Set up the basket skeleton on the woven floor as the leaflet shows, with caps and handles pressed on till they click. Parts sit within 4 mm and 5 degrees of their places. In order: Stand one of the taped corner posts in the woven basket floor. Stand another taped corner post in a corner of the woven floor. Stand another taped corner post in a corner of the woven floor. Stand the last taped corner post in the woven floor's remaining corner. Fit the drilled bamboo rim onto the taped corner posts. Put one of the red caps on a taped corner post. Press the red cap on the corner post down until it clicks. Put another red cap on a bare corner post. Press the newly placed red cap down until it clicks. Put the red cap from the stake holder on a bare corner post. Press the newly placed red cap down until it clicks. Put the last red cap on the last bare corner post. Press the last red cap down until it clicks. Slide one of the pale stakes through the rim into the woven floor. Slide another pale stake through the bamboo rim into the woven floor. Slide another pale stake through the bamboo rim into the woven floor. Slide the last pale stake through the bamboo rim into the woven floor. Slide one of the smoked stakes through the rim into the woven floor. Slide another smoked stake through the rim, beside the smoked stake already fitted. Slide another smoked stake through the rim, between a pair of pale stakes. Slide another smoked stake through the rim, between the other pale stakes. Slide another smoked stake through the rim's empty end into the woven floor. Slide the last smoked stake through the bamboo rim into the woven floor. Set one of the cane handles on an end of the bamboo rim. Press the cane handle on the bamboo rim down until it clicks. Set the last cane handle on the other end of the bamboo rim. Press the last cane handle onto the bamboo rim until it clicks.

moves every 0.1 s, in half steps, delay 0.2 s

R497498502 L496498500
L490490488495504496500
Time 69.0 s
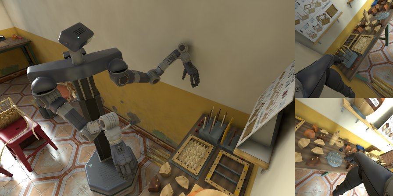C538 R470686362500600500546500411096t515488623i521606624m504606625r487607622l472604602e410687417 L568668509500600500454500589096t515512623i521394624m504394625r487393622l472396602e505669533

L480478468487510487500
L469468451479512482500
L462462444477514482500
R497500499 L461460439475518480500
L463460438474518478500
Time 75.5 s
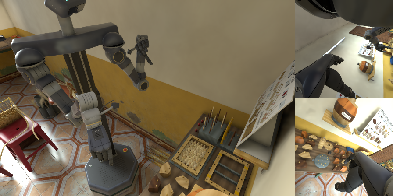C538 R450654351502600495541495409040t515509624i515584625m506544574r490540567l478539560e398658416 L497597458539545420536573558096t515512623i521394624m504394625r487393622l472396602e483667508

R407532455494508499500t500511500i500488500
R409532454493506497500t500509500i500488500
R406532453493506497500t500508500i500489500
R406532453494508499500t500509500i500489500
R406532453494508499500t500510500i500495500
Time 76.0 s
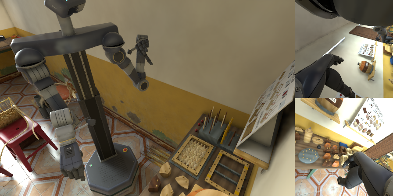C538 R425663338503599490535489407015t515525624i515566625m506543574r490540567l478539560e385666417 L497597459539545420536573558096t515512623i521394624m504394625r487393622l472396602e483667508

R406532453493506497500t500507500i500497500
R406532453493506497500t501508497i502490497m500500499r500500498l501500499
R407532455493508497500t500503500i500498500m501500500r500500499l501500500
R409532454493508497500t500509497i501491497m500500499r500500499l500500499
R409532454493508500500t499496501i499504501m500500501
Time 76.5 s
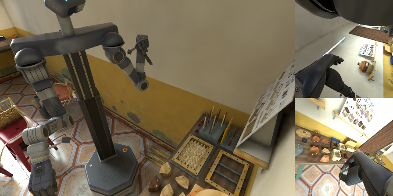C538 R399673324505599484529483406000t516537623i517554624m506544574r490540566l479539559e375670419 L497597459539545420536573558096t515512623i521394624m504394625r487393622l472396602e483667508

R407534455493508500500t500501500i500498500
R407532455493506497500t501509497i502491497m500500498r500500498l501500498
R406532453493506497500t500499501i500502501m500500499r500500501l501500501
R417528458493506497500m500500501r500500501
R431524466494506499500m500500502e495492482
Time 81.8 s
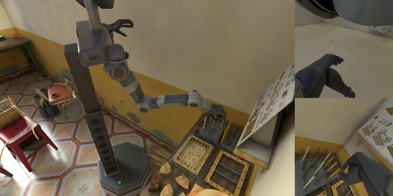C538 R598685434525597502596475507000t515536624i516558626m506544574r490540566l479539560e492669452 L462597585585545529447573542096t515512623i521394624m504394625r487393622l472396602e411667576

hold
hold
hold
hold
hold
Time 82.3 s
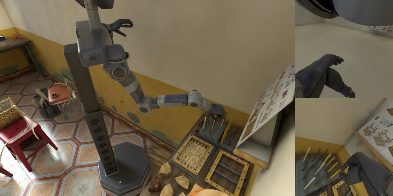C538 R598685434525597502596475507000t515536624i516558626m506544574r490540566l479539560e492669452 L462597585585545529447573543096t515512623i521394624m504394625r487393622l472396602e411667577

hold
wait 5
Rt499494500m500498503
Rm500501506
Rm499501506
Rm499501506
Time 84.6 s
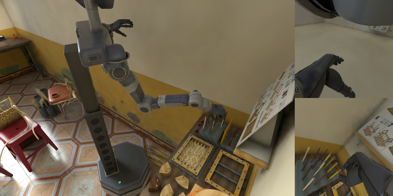C538 R602687433526597502596474507004t514530624i516558626m506541595r490540566l479539560e495667452 L462597585585545529447573543096t515512623i521394624m504394625r487393622l472396602e411667577

R551522480500502496500m500500504
R538516485m500501504
R518508491m500501504
Rm499501504
Rm499501504
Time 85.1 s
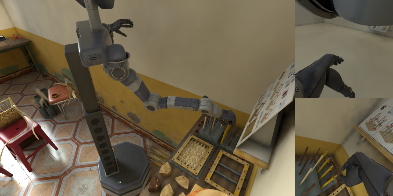C538 R614693428527596502596472506005t514530624i516558626m506541602r490540566l479539560e504662450 L462597585585545529447573543096t515512623i521394624m504394625r487393622l472396602e411667577

Rm500501504
Rm500501504
Rm500501504
Rm500501504
Rm500502504
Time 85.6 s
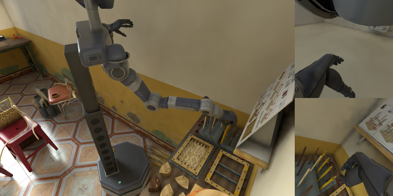C538 R614693428528596502596472506005t514530624i516558626m505543607r490540566l479539560e504663450 L462597585585545529447573543096t515512623i521394624m504394625r487393622l472396602e411667577

Rm500502504
Rm500502504
Rm500502504
Rm500503504
Rm500503504
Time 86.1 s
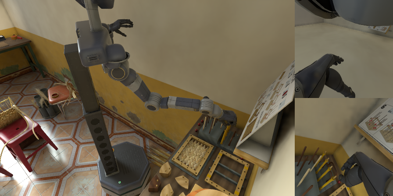C538 R614693428528596502596472506007t514530624i516558626m505545615r490540566l479539560e504663450 L462597585585545529447573543096t515512623i521394624m504394625r487393622l472396602e411667577

Rm500503504
Rm500503504
Rm500503504
Rm499503504
hold
Rm500502502
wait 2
R500518500
R501536502
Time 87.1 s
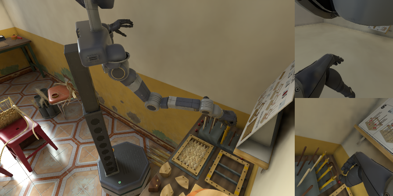C538 R614693428528596502596472506009t514530624i516558626m505550622r490540566l479539560e504663450 L462597585585545529447573543096t515512623i521394624m504394625r487393622l472396602e411667577

R498540501498500501500
R498532501
R498528501
R497524499
R493516500
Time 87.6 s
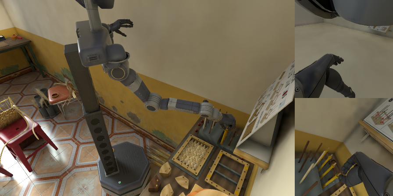C538 R615702429527596501596473506009t514530624i516558626m505550622r490540566l479539560e503663449 L462597585585545529447573543096t515512623i521394624m504394625r487393622l472396602e411667577

R491506501
R494500502
hold
hold
Rt500502501
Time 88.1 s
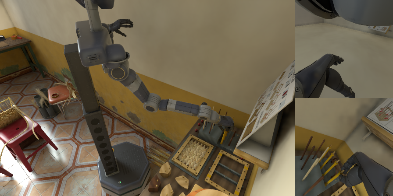C538 R614705429527596501596473506009t514530624i516558626m505550622r490540566l479539560e502664449 L462597585585545529447573543096t515512623i521394624m504394625r487393622l472396602e411667577

Rt501509498
hold
Rt502511497
Rt502508498
Rt501507498
Rt501507498
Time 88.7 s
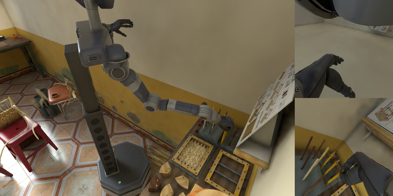C538 R614705429527596501596473506000t515540622i516558626m505550622r490540566l479539560e502664449 L462597585585545529447573543096t515512623i521394624m504394625r487393622l472396602e411667577

hold
Ri500498499
Rt500504499
Rt500503499
hold
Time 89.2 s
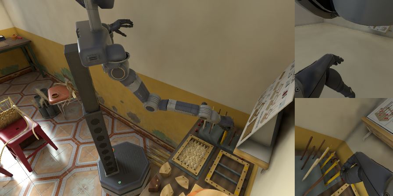C538 R614705429527596501596473506000t516543622i516560626m505551622r490540566l479539560e502664449 L462597585585545529447573543096t515512623i521394624m504394625r487393622l472396602e411667577

R497494499
R497472499
R494448494
R478444469
R456456442
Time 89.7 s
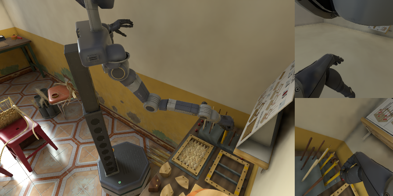C538 R613701429527596501596473506000t516543622i516560626m505551622r490540566l479539560e502664449 L462597585585545529447573543096t515512623i521394624m504394625r487393622l472396602e411667577

R438476425
R430492419
R424500421
R421500427
R420500430
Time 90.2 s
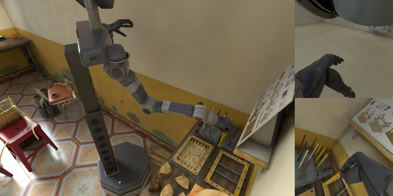C538 R599693412528596501596472506000t516543622i516560626m505551622r490540566l479539560e495668444 L462597585585545529447573543096t515512623i521394624m504394625r487393622l472396602e411667577

R417500429
R417500429
R419500428e490504488
R419498428
R422502433
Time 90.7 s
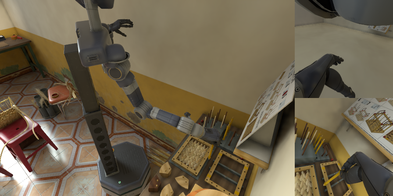C538 R574693390528596501596472506000t516543622i516560626m505551622r490540566l479539560e487671440 L462597585585545529447573543096t515512623i521394624m504394625r487393622l472396602e411667577

R441518448
R462532467
R481524486
hold
hold
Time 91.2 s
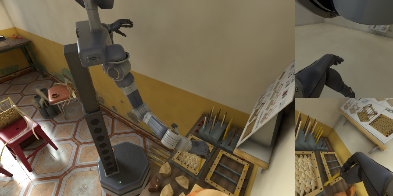C538 R561698378527596501596473506000t516543622i516560626m505551622r490540566l479539560e486672437 L462597585585545529447573543096t515512623i521394624m504394625r487393622l472396602e411667577

hold
hold
hold
hold
R493502500
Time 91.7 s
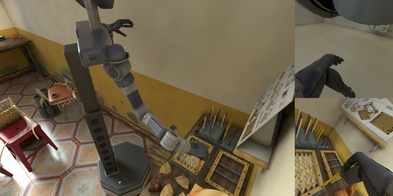C538 R561698378527596501596473506000t516543622i516560626m505551622r490540566l479539560e485672437 L462597585585545529447573543096t515512623i521394624m504394625r487393622l472396602e411667577

R489504502
hold
R496500500
hold
hold
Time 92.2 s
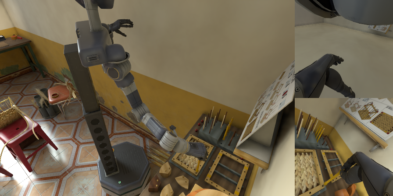C538 R560699379527596501596473506000t516543622i516560626m505551622r490540566l479539560e484672438 L462597585585545529447573543096t515512623i521394624m504394625r487393622l472396602e411667577

hold
hold
hold
hold
hold
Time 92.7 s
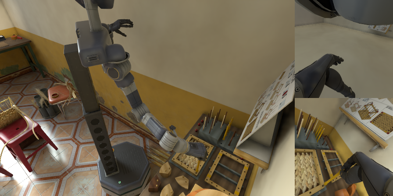C538 R560699379527596501596473506000t516543622i516560626m505551622r490540566l479539560e484672438 L462597585585545529447573543096t515512623i521394624m504394625r487393622l472396602e411667577

hold
hold
R497500499
hold
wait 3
R498500501499500503500
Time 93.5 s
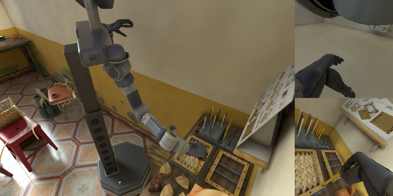C538 R560699379527596501596473506000t516543622i516560626m505551622r490540566l479539560e484672438 L462597585585545529447573543096t515512623i521394624m504394625r487393622l472396602e411667577

hold
hold
hold
hold
hold
hold
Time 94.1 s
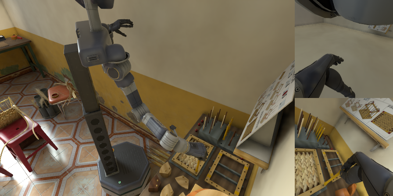C538 R560699379526597501596474506000t516543622i516560626m505551622r490540566l479539560e485672438 L462597585585545529447573543096t515512623i521394624m504394625r487393622l472396602e411667577

hold
hold
hold
R497504499
R497508499
R497512499
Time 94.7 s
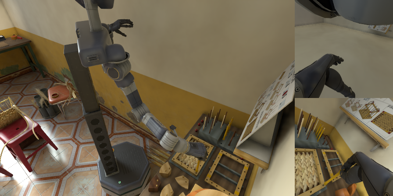C538 R560700379526597501596474506000t516543622i516560626m505551622r490540566l479539560e484672438 L462597585585545529447573543096t515512623i521394624m504394625r487393622l472396602e411667577

R497514499
R498518501
R500520500
R499514498
R497504499
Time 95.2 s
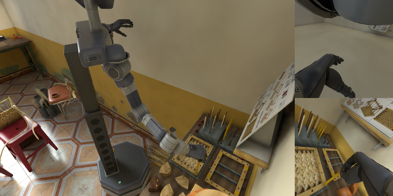C538 R560705379526597501596474506000t516543622i516560626m505551622r490540566l479539560e484673438 L462597585585545529447573543096t515512623i521394624m504394625r487393622l472396602e411667577

hold
hold
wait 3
Rt500496500i500501500
Rt501497499i500501500
Ri499500500
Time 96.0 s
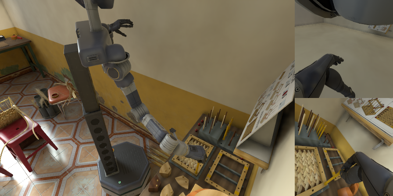C538 R560705379526597501596474506000t516542622i516560626m505551622r490540566l479539560e483673438 L462597585585545529447573543096t515512623i521394624m504394625r487393622l472396602e411667577

Rt500496500i499500500
Rt499497501
Rt499497501
Rt499497501i500501500
Rt499497501
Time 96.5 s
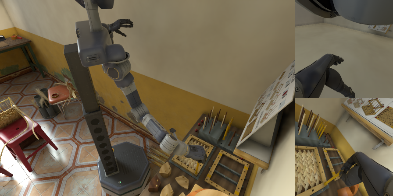C538 R560705379526597501596474506004t516536622i516559626m505551622r490540566l479539560e483673438 L462597585585545529447573543096t515512623i521394624m504394625r487393622l472396602e411667577

Rt499496501
Rt499497501
Rt499497501
hold
R497496499t500498501
R501478497
R507458500
R521448515
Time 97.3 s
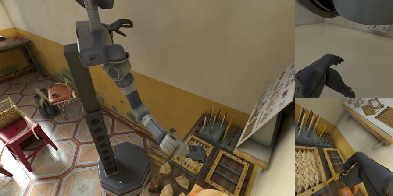C538 R560704379526597501596474506009t515531624i516559626m505551622r490540566l479539560e484672438 L462597585585545529447573543096t515512623i521394624m504394625r487393622l472396602e411667577

R537452536
R553470554
R566488567
R572498573501500497500
R572498573
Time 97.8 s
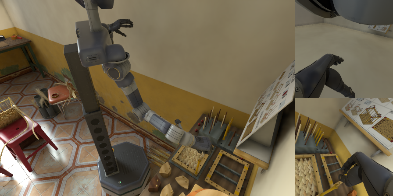C538 R572693390526597501596474506010t515530625i516559626m505551622r490540566l479539560e487672440 L462597585585545529447573543096t515512623i521394624m504394625r487393622l472396602e411667577

R571498571
R571498571
R571496571
R571496571
R571498571
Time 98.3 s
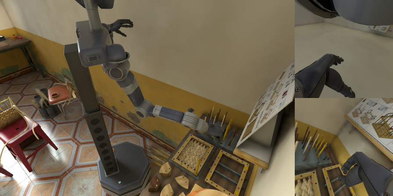C538 R591693408527596501596473506010t515530625i516559626m505551622r490540566l479539560e492670445 L462597585585545529447573543096t515512623i521394624m504394625r487393622l472396602e411667577

R571498571e539478525
R571496571
R568496570501502497500
R559496560
R546496547
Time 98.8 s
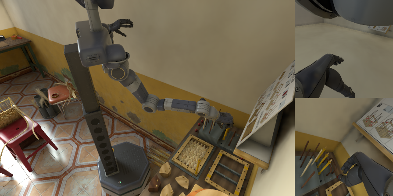C538 R612693428527596501596473506010t515530625i516559626m505551622r490540566l479539560e503663450 L462597585585545529447573543096t515512623i521394624m504394625r487393622l472396602e411667577

R526498526
hold
R497498499
hold
hold
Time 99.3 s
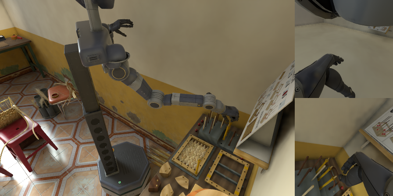C538 R621693437528596501596472505010t515530625i516559626m505551622r490540566l479539560e507660452 L462597585585545529447573543096t515512623i521394624m504394625r487393622l472396602e411667577

hold
hold
R500518496
R500536496
R500540496
R501534497
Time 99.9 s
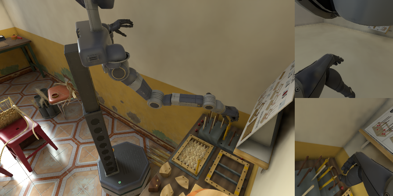C538 R621696436528596501596472505010t515530625i516559626m505551622r490540566l479539560e507660451 L462597585585545529447573543096t515512623i521394624m504394625r487393622l472396602e411667577

R499528498
R496522500
R492516503
R492506503
R494500502
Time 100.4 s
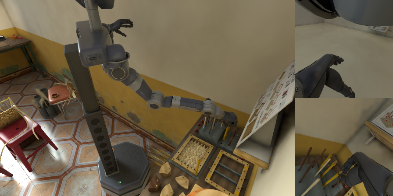C538 R621704436528596501596472505010t515530625i516559626m505551622r490540566l479539560e506661450 L462597585585545529447573543096t515512623i521394624m504394625r487393622l472396602e411667577

hold
hold
hold
Rt501508498
Rt501510497
hold
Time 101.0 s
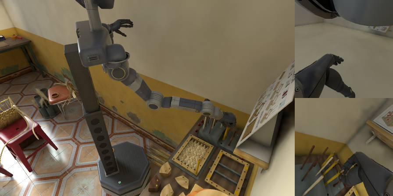C538 R620705437528596501596472505008t515532624i516559626m505551622r490540566l479539560e506661451 L462597585585545529447573543096t515512623i521394624m504394625r487393622l472396602e411667577

Rt501507498
Rt501505499
hold
Rt500504499
hold
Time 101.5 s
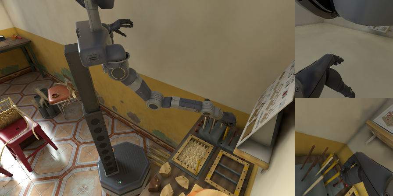C538 R620705437528596501596472505000t516542622i516560626m505551622r490540566l479539560e506661451 L462597585585545529447573543096t515512623i521394624m504394625r487393622l472396602e411667577

Ri500499500
Rt500502500
hold
hold
R496470498
